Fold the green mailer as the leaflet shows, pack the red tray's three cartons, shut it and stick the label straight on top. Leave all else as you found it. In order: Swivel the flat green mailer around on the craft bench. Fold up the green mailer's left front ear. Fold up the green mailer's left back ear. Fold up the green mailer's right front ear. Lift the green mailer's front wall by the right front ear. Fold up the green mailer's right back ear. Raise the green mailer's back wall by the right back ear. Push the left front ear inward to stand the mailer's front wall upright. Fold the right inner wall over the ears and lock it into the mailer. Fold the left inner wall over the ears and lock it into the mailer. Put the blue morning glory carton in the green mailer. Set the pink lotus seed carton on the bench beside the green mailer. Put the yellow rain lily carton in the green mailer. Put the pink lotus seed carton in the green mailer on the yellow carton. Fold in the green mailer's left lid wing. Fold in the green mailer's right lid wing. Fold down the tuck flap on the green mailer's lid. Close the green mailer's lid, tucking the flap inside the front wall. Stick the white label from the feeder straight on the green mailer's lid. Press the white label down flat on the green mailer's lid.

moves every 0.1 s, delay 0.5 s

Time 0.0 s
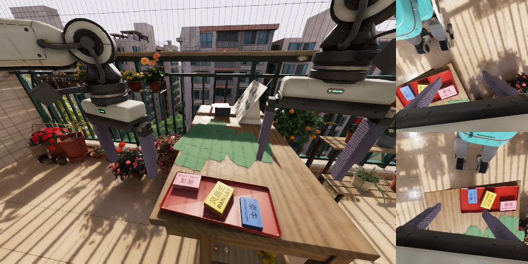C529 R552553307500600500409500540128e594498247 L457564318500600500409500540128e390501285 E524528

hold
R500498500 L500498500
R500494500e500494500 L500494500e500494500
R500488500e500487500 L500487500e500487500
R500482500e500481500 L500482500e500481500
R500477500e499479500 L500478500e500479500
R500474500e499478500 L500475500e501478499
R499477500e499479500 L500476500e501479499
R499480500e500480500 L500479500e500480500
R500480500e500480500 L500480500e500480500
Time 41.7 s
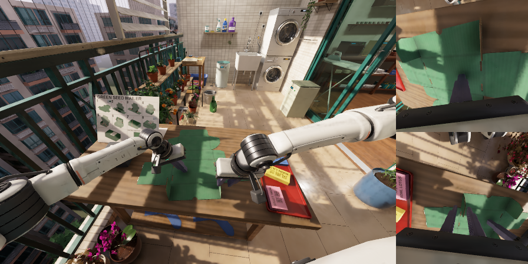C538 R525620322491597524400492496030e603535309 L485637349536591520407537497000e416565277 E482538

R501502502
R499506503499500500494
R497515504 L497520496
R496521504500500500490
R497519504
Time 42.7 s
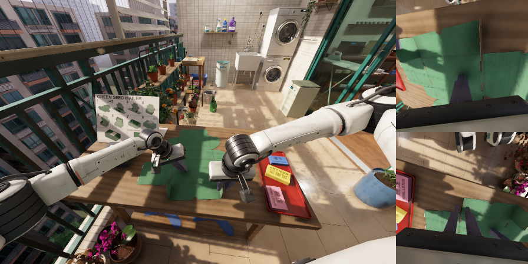C538 R523626321498598521400499496020e596536313 L485637349536591520407537497000e416565276 E482538

R500501501499500499500
R501500503495500499500
R501497507486500498500
R501496510478501498500 L497520495
R501497513473501498500 L497520494
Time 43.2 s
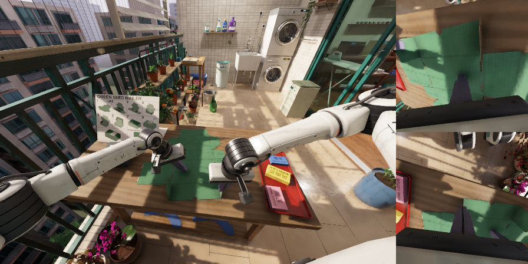C538 R523628322497598521400497496002e596537314 L485637349536591520407538497000e416565276 E482538

R501500515471501498500
R501504516471501498500
R501508517474501498500
R501512519480501499500
R501515521488501499500
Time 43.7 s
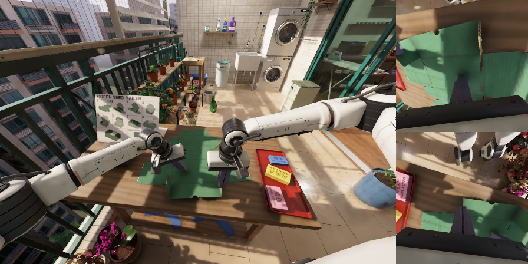C538 R523625324498600497400498497002e595535314 L485637349536591520407538497000e416565276 E482538

R500519523
R500523526
R501526526506501499500
R501528524
R501528520 L497521495
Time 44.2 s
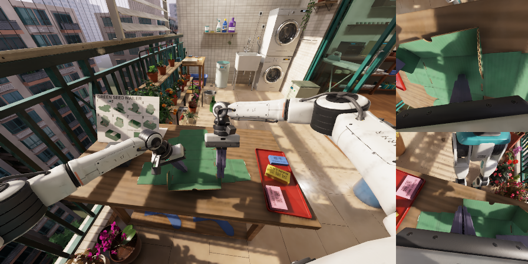C538 R523622332500586449400498497002e580542321 L485637350536591521407538497000e416566277 E482538

R501528516
R501527513505500499500 L497520496
R501522509
R501513505
R501508504504500499512
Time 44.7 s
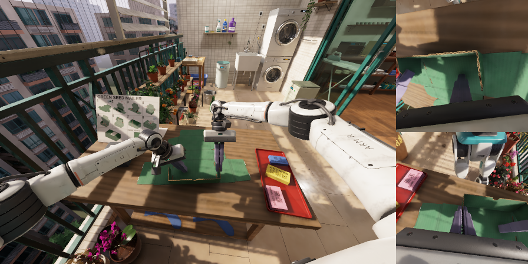C538 R522625341500584446400499498003e569547323 L485637350536591521407538497000e416566277 E482538

hold
hold
hold
hold
R500503502
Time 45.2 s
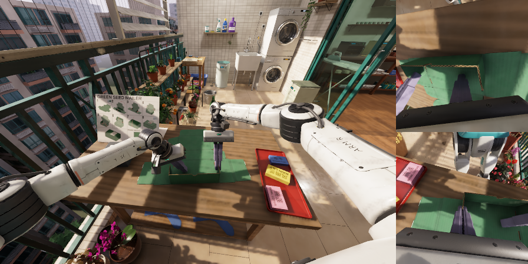C538 R522629345501585447400500498002e564550323 L485637350536591520407538497000e416566277 E482538

R503495508504500501500
R508483520510500501500e517477499
R514479528518500500495e531470496
R521488528526500500500e547471490
R526498526531500501492
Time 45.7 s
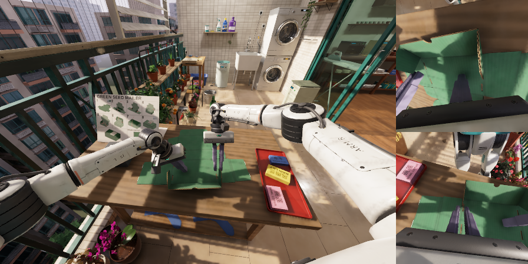C538 R523630345501586449400500498014e565550323 L485636349536591520407538497000e416565276 E482538

R528501527534499501500
R527503528535499501495
R523512530533499501500
R518522530527499500500
R509529526517499500500
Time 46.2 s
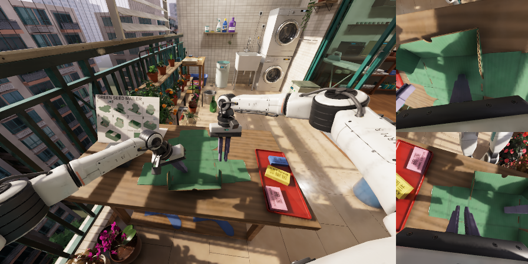C538 R530624356500598480400500498008e579540321 L485638349536591520407538497000e416566276 E482538

R502530519508499500500
R500519511503500500500
hold
R500502502
hold
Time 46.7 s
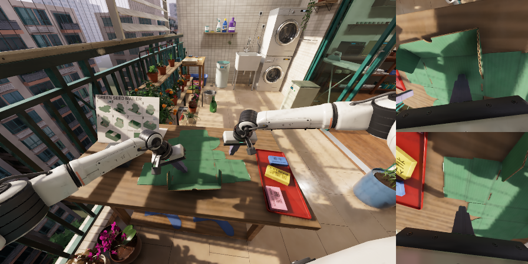C538 R542630371499593536400500497000e602537310 L485638349536591520407538497000e416566276 E482538

R499503501
R495506501 L498521495
R491509501
R489507501
R489503502
R492502502
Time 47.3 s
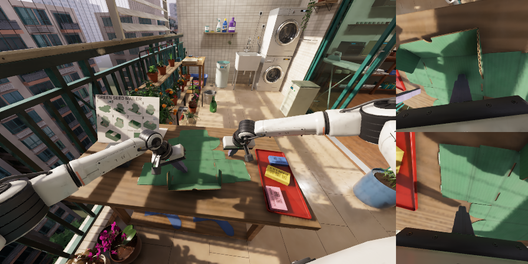C538 R543636374498591541400500497000e601541311 L485638349536591520407538497000e416566276 E482538

R495500502
R495497502500499501500
R495493502
R494490502
R493489502
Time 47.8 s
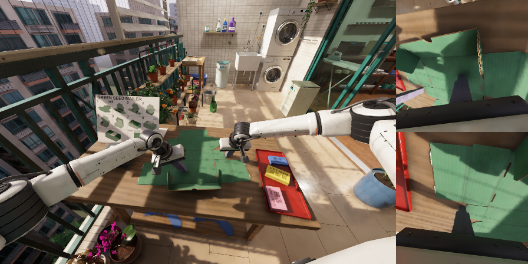C538 R539638374499591541400500497000e597542313 L485638349536591520407537497000e416566276 E482538

R491488502
R489486502
R485485502e495489502
R482486501e491489504
R479489501e490495505
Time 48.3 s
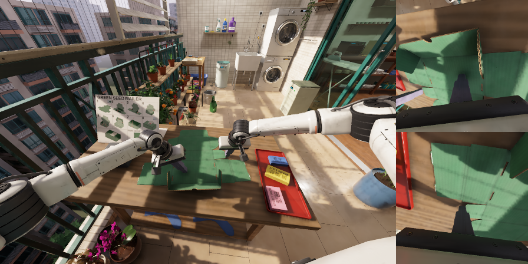C538 R538635374500591540400501497000e597541313 L485638349536591520407537497000e416566276 E482538

R478495501500500502500
R476505501500500506500
R477510501499500511500
R477506499499499515500
R477503498500499518500
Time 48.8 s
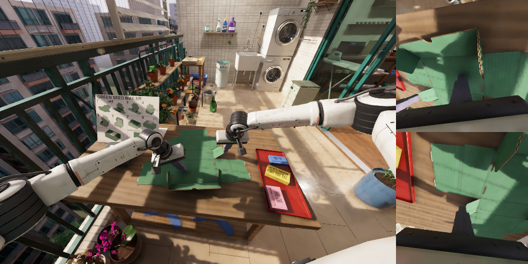C538 R534626374499591541400501497000e595536314 L485637349536591520407537497000e416566276 E482538

R475510499500500519500
R476518500499500517500
R481522501499500511500
R487520501499500505500
R493512501500500502500
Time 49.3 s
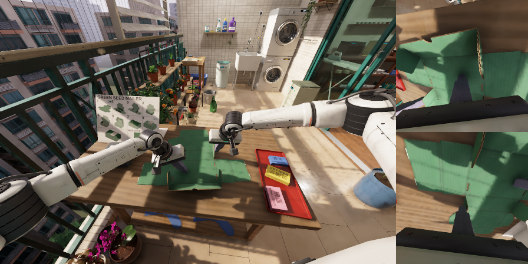C538 R522627373486591540401487497000e594539315 L485637349536591520407537497000e416566276 E482538

R500501501500500500500
R510485502500500497500
R520471503499500492515
R530468505496499485500e501473499
R533475507491498480530
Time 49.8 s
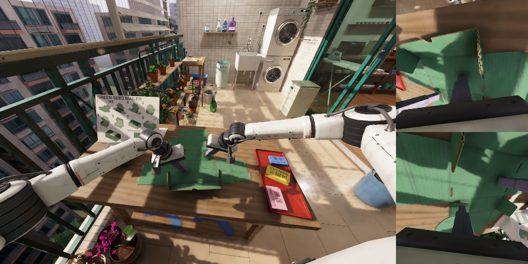C538 R511635373465585539407463497000e596547314 L485637349536591520407537497000e416566276 E482538

R519486510485498482500
R504496511481498486500
R496500511479498488494
R494507508484498492500
R493517504493499496490
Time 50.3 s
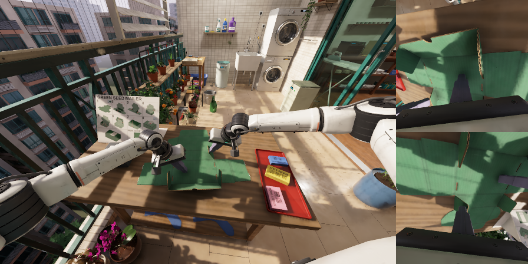C538 R519625373474589538404474497000e598540313 L485637349536591520407537497000e416566276 E482538

R497521504499500499500
R499519504
R500513503
R500506502500500500480
hold
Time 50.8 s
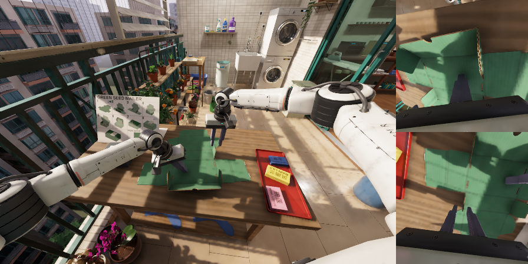C538 R522621377497600508400497496030e577537321 L485637349536591520407537497000e416566276 E482538

R501502502
R502500500506501499500
R503496497516501499500
R504495493523500500500 L498521496
R504496491527500500500 L498521497
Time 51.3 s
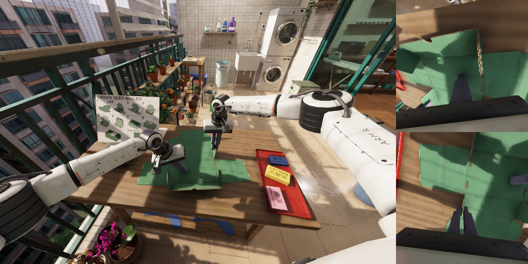C538 R521629378497600507400498496003e573541322 L485637349536591520407537497000e416566276 E482538

R504498488526501500500
R504501486524500500500
R503505482515500500500
R503508478504500500500
R501512476e499500500
